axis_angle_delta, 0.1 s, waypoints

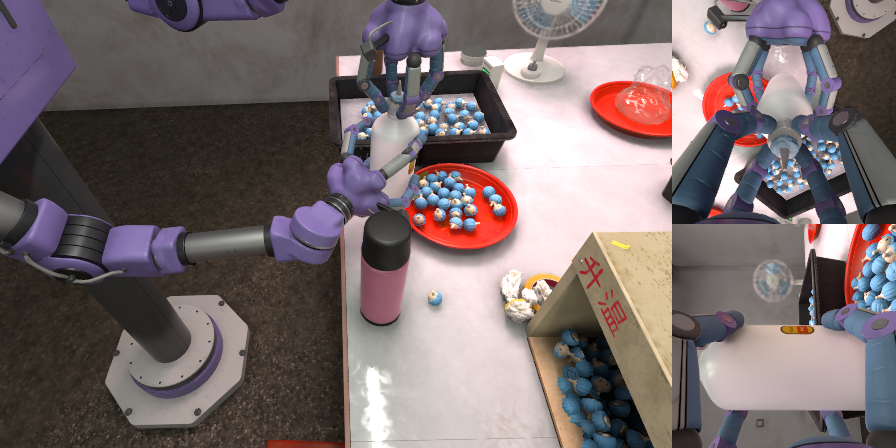R 754 22 182, 61 79 -1, -56 42 -71, 128, tips 0 -75 179, 73 -1 179, -1 72 179, -71 2 179. L 755 23 302, 0 0 -100, -99 -15 0, 34, tips 0 27 179, 26 0 178, -1 -27 179, -28 0 179. Camera 646 -629 730, -2 65 -76, 100 -2 -4

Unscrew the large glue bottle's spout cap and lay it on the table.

right position: -0.1 0.0 0.0; rotation: 0.90 -0.29 -0.31 0.3; gripper: 11.3; thumb: 0.0 1.3 -0.1; index: -1.9 1.4 -0.3; middle: 1.4 -1.7 -0.3; ring: 1.6 -1.4 -0.3
left position: 0.0 0.0 0.2; rotation: 0.00 0.00 1.00 34.3; gripper: 1.9; thumb: 0.0 -1.7 -0.9; index: -2.2 -0.4 -1.2; middle: 0.1 2.3 -1.2; ring: 2.5 0.4 -1.4
